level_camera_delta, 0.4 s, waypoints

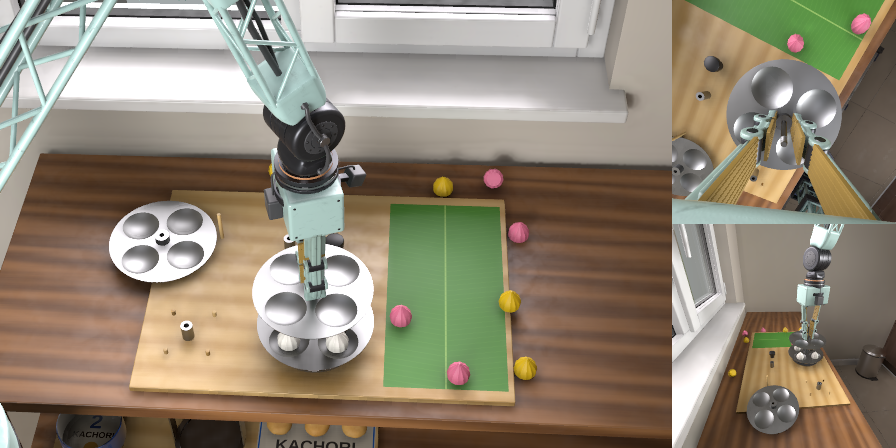R -69 1345 1086, -1 100 0, 25 0 -97, 25. Base. Camera 1509, -2 75 67, 100 2 0

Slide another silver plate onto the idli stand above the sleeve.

R500529500500500499521 B500500500
